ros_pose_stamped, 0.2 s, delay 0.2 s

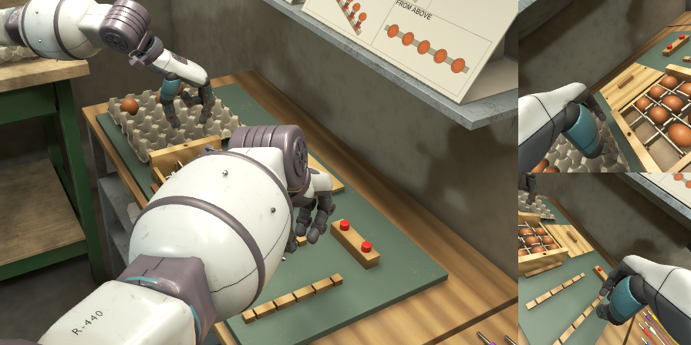R 718 -382 174, 0 0 -100, 96 29 0, 19, tips 21 38 153, 30 78 155, 6 77 155. L 780 99 135, 0 0 -100, -97 24 0, 24, tips 21 -27 153, 22 -90 155, 9 -54 93. Base. Camera 258 -919 801, 47 66 -58, 83 -56 2
right_pose: {position: {x: 0.7176, y: -0.3825, z: 0.1738}, orientation: {x: 0.594, y: 0.804, z: -0.001, w: 0.002}}
right_gripper: {position: 0.0191}
right_thumb: {thumb_x: 0.0213, thumb_y: 0.0382, thumb_z: 0.1534}
right_index: {index_x: 0.0298, index_y: 0.0780, index_z: 0.1550}
right_middle: {middle_x: 0.0059, middle_y: 0.0775, middle_z: 0.1546}
left_pose: {position: {x: 0.7795, y: 0.0987, z: 0.1351}, orientation: {x: 0.617, y: -0.787, z: 0.000, w: 0.001}}
left_gripper: {position: 0.0244}
left_thumb: {thumb_x: 0.0214, thumb_y: -0.0272, thumb_z: 0.1530}
left_index: {index_x: 0.0224, index_y: -0.0897, index_z: 0.1550}
left_middle: {middle_x: 0.0086, middle_y: -0.0544, middle_z: 0.0928}
base: {forward: 0.0000, left: 0.0000, turn_left: 0.000}

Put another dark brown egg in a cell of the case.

right_pose: {position: {x: 0.7176, y: -0.3826, z: 0.1742}, orientation: {x: 0.594, y: 0.804, z: -0.001, w: 0.002}}
right_gripper: {position: 0.0195}
right_index: {index_x: 0.0298, index_y: 0.0779, index_z: 0.1550}
left_pose: {position: {x: 0.8020, y: 0.2030, z: 0.1356}, orientation: {x: 0.641, y: -0.768, z: 0.001, w: 0.001}}
left_gripper: {position: 0.0247}
left_thumb: {thumb_x: 0.0215, thumb_y: -0.0273, thumb_z: 0.1531}
left_index: {index_x: 0.0223, index_y: -0.0895, index_z: 0.1549}
left_middle: {middle_x: 0.0083, middle_y: -0.0539, middle_z: 0.0926}
base: {forward: 0.0001, left: -0.0001, turn_left: 0.000}
